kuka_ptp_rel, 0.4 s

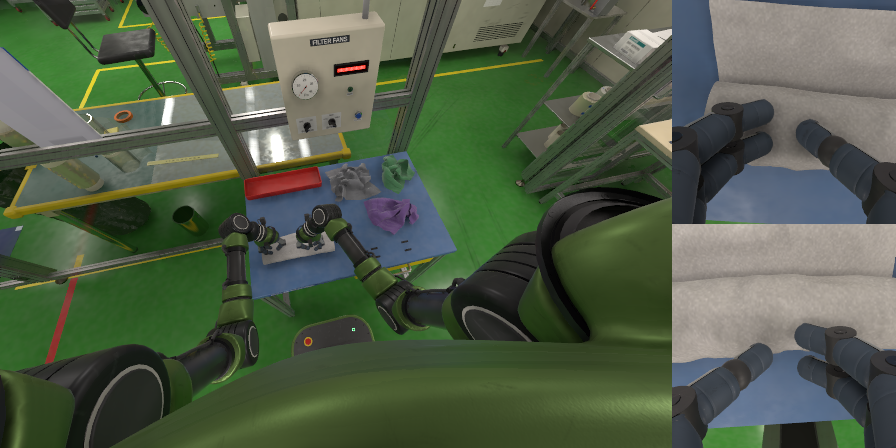R joints -21 4 88 38 -78 108, 462 -1 868, 0 0 -100, 0 -100 0, 14, tips 0 -16 146, 12 15 147, -12 16 147. L joints 0 5 86 40 -90 90, 492 149 858, 0 0 -100, 0 -100 0, 14, tips 0 16 145, 12 -15 147, -12 -14 147. Torso joints 747. Base. Camera 95 -15 1734, 45 -11 -88, -23 -97 0

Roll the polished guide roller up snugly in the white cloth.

R: PTP_REL {A1 -0.02, A2 0.06, A3 -0.86, A4 0.11, A5 0.65, A6 -0.48}
L: GRIP(15.1)
L: SET_middle({middle_x 0.0, middle_y -1.1, middle_z -0.2})
